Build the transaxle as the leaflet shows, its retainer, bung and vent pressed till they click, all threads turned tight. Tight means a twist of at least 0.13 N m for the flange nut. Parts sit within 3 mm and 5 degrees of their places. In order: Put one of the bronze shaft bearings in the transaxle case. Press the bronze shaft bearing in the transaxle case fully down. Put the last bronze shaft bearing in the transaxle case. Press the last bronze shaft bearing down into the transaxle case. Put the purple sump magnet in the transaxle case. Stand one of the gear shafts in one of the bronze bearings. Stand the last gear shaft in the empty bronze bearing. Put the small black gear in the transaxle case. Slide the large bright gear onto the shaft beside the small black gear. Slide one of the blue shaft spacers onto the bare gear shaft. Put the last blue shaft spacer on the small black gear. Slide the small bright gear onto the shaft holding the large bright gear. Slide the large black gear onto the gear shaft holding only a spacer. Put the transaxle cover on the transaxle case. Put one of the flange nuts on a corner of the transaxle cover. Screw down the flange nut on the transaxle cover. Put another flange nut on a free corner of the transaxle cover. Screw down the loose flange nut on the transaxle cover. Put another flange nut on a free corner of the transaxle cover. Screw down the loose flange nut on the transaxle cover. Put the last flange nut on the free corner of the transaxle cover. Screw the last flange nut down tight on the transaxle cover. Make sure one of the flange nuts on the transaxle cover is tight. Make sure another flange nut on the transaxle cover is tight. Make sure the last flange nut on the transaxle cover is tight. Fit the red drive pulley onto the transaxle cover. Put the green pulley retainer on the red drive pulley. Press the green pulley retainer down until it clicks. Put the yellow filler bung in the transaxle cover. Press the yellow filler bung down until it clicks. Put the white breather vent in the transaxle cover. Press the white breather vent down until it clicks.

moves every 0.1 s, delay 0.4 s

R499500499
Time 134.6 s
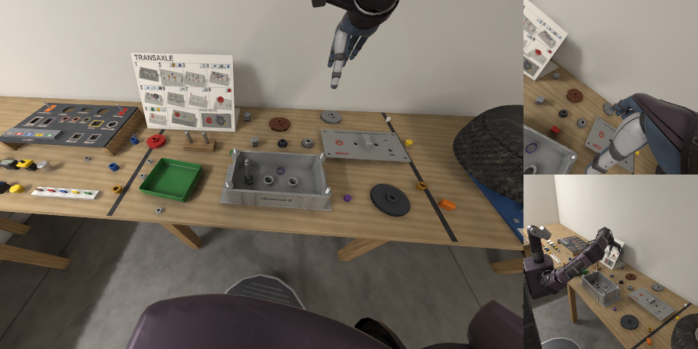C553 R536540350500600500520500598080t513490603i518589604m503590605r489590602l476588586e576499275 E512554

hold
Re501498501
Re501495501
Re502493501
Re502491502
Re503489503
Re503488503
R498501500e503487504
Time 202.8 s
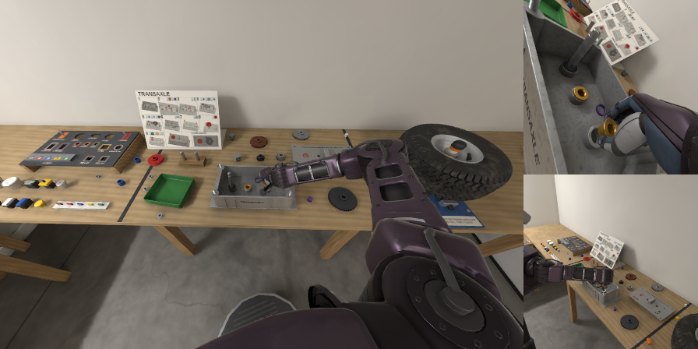C549 R503648363505599511452493587017t513525604i520555605m505555604r491536547l482535543e565567318 E480550

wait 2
R499505498501500499500
R499509498502500498500
R499510498502500498500
R500507499
R500505499
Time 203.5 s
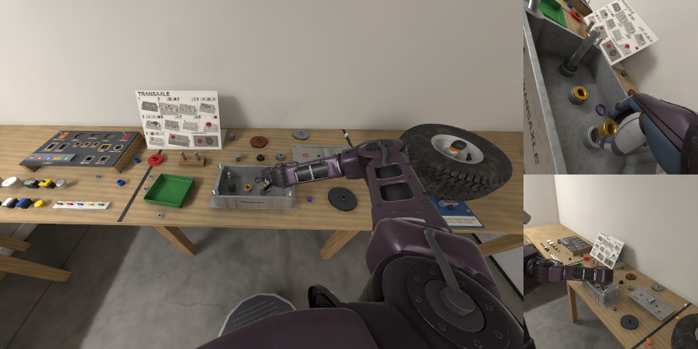C549 R503648363505599511452493587017t513525604i519555605m505554604r491536547l482535543e565567318 E480550

R499503499
hold
hold
hold
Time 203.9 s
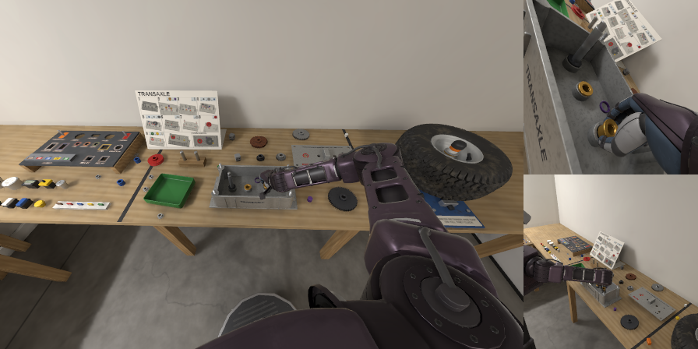C549 R503652363507599513451492587017t513525604i519555605m505554604r491536547l482535543e564570318 E480550

R499495499
R500490499
R500488500t500512497i500494499m500494498
R499491499
R499494499t500511497
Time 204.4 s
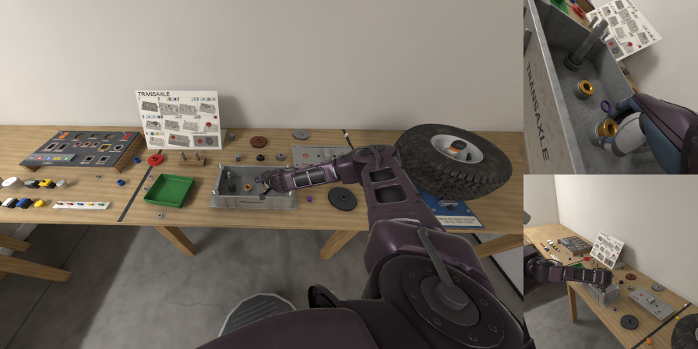C549 R503652363507599513451492587017t513525604i519554605m505554604r491536547l482535543e563571318 E480550

R499496499t500510497i499495498m500494497
Rt500508498i499496499m500496498
Rt500507498i499497499
Rt500509498i499496499
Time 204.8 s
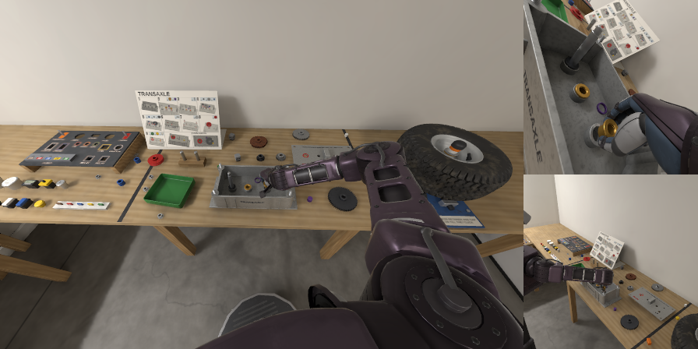C549 R503649363507599513451492587017t512525604i520555605m505555604r491536547l482535543e564569318 E480550

Rt500510497m500495498
Rt501511497i499495498
hold
Rm500494498
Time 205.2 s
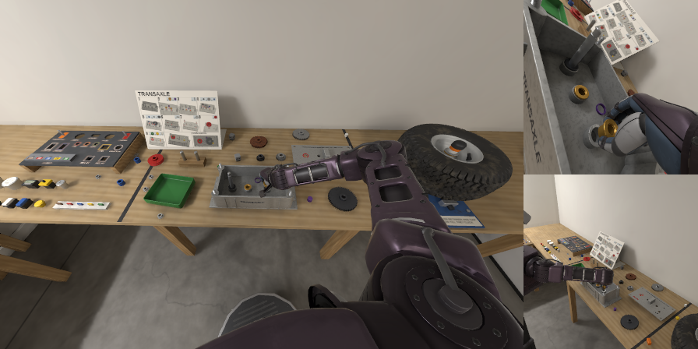C549 R503648363507599513451492587018t512524604i520555605m505555604r491536547l482535543e565568318 E480550

Rt501512497i499494499
hold
hold
R500504499502500500500
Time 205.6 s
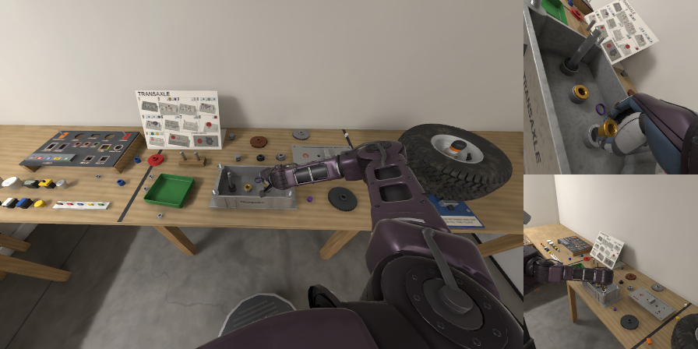C549 R503648363507599513451492587017t512525604i520555605m505555604r491536547l482535543e565568318 E480550

R500508498502500501500
R500509498t501509498
R500507499501500500500i499495499m500495498
R500505499501500500500t501508498
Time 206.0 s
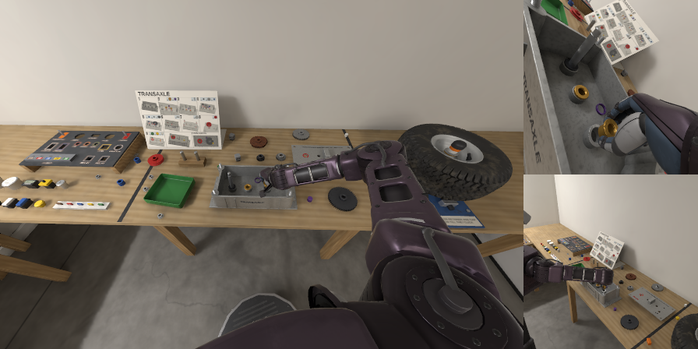C549 R503648363507599513451492587017t512525604i520555605m505555604r491536547l482535543e565568318 E480550

R499503499t501508498i499496499
R499501499t501507499m501496499
Rt501506499i499497499m501497499
Rt501507499i499496499
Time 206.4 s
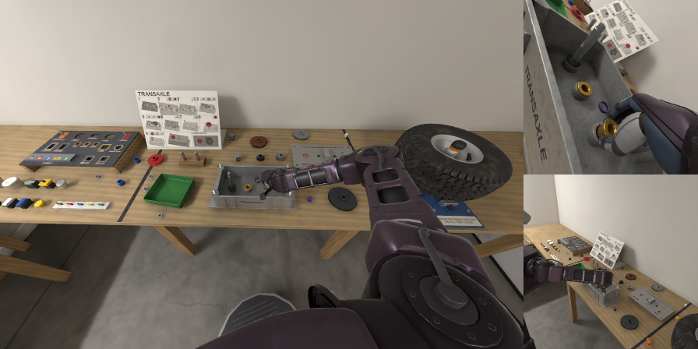C549 R503651363506599515451490587018t512524604i520555605m505555604r491536547l482535543e564571317 E480550

Rt501506498i499497499
Rt501504499i500497499m500497499
Rt500501500i500499500m500499500
Rt500499500i500501500m500501500
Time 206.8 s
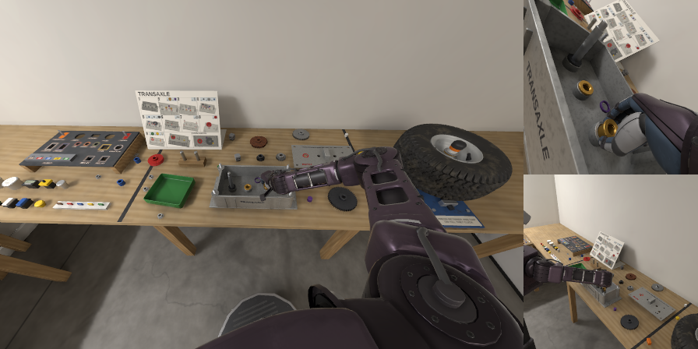C549 R503652363506599515452489587018t512524604i520555605m505555604r491536547l482535543e564572317 E480550

Rt500497500i500503500m500503500
Rt500494500i500505500m500505500
Rt501486501i500511500m500511500r500500503l500498502
Rt501486500i500509500m500508500r500499503l501498503
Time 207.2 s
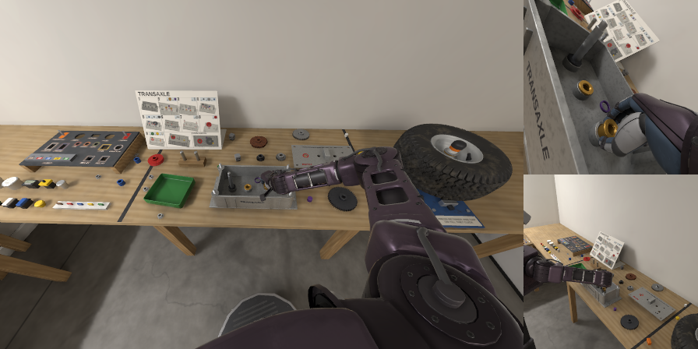C549 R503652363506599515452489587019t512524604i520555605m506556605r491536547l482535543e564572317 E480550

Rt501491500i500505500r500498506l500499504
Rt500498500l500500502
Rt500502500r500500503l500500501
Rr500500502l500500501e499496502
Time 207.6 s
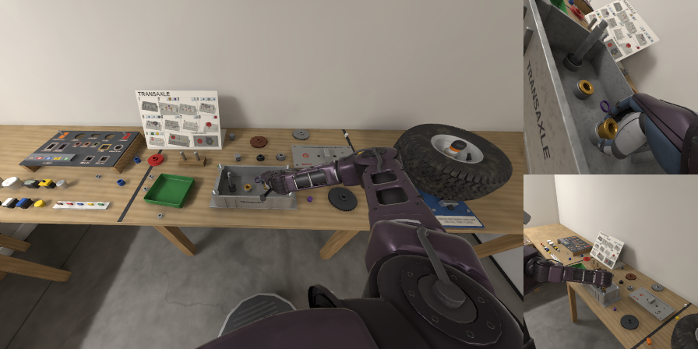C549 R503652363506599515452489587031t512518604i520562606m506562605r491536548l482535543e564572317 E480550

R500495500497500501500
R500490500493500502500r500500502l500500501
R500488500491499503500l501500501
R499488500492499504500l501500501
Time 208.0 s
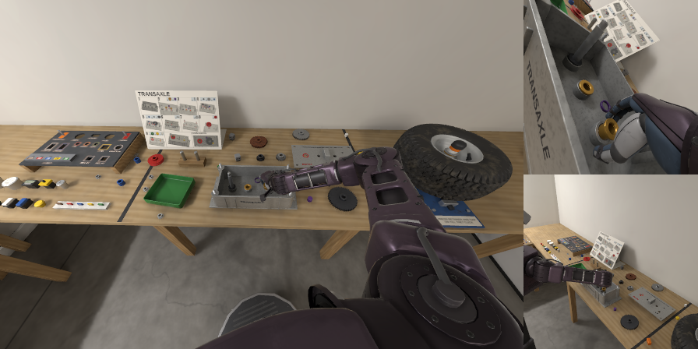C549 R503652363506599515452489587043t513511604i520567606m506567605r491534553l482533547e564572317 E480550

R499489501494500503500l500500501
R499492501495500501500l500500501
R499495500l500500501
hold
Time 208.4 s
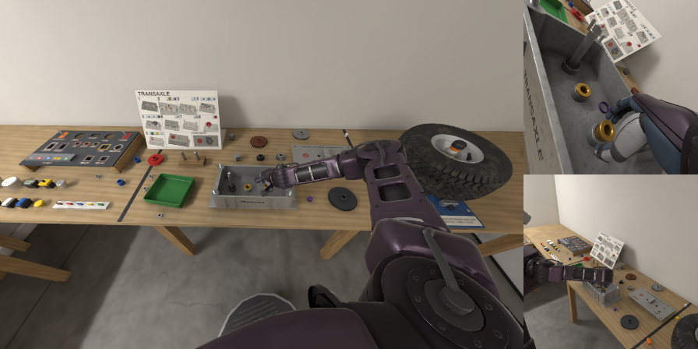C549 R503649363503600507451495587042t513512604i520567606m506567605r491534555l482533548e564567318 E480550

hold
hold
hold
hold
